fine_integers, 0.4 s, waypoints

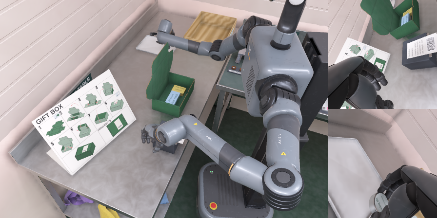R 477 -665 76, -17 -5 -98, 0 -100 5, 37, tips 16 18 124, 26 72 125, 6 71 125, -14 65 121. L 487 227 211, 24 11 -97, -38 93 1, 31, tips 17 -23 124, 26 -70 125, 6 -70 124, -15 -70 121. Base. Camera 399 843 1099, 5 -67 -74, -100 -7 0
47716,-66469,7596,30784,-24,-2628,3714,1613,1781,12365,2579,7182,12475,560,7109,12454,-1418,6480,12076,48701,22705,21143,-5535,28287,868,3069,1722,-2312,12372,2564,-7035,12491,560,-7027,12441,-1465,-7012,12090,0,0,0

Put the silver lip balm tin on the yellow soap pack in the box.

42466,-62245,12038,30403,3705,-2489,2186,1712,3082,12164,2483,6517,12358,560,6745,12352,-1435,6470,12079,48648,22740,21154,-5536,28282,860,3091,1727,-2322,12373,2563,-6977,12480,560,-7007,12477,-1490,-7081,12089,0,-1,1
